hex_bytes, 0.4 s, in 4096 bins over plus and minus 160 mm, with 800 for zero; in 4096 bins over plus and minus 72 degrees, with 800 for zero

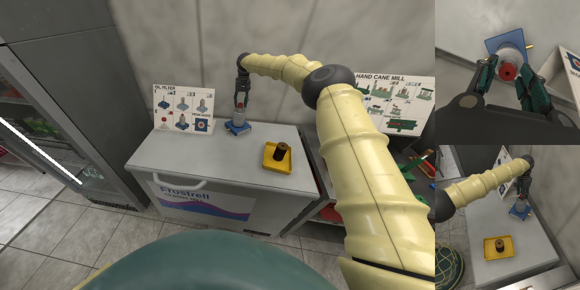R 145 454 836, 1 100 0, -100 1 3, 47. Camera 657, 0 70 71, 100 0 0

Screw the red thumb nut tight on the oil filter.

7FC7FB8087FE806A8DD0E
